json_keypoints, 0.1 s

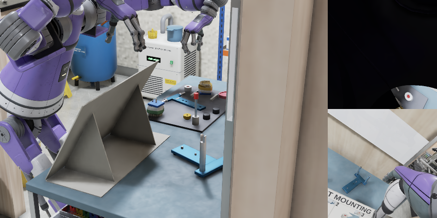R 389 -221 378, 0 0 -100, 98 -21 0, 96, tips 15 -12 123, 21 106 124, 4 106 125, -13 107 122. L 396 371 190, 0 0 -100, 51 86 0, 43, tips 15 -18 125, 24 -76 125, 6 -75 125, -10 -40 66. Base. Camera 1013 -1513 798, -34 85 -40, 93 36 0
{"right": {"points": [389.3, -221.7, 497.8, 332.7, -209.4, 377.8, 446.2, -233.4, 377.9], "thumb": [14.9, -12.0, 123.1], "index": [21.1, 105.6, 124.2], "middle": [4.0, 106.3, 125.3], "ring": [-12.5, 106.7, 121.6]}, "left": {"points": [396.2, 371.2, 309.9, 411.6, 398.2, 189.8, 379.6, 344.1, 189.9], "thumb": [14.9, -17.8, 124.6], "index": [23.7, -75.9, 125.5], "middle": [6.1, -75.4, 125.3], "ring": [-9.9, -40.2, 66.0]}, "base": [0.0, 0.0, 0.000]}

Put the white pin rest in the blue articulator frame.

{"right": {"points": [389.5, -221.9, 497.6, 332.8, -209.6, 377.6, 446.3, -233.7, 377.7]}, "left": {"points": [395.8, 371.1, 254.1, 411.6, 398.2, 134.1, 379.7, 344.1, 134.1], "thumb": [15.3, -18.1, 124.3], "index": [23.7, -76.0, 125.5], "middle": [6.0, -75.6, 125.3], "ring": [-10.3, -40.1, 65.8]}}
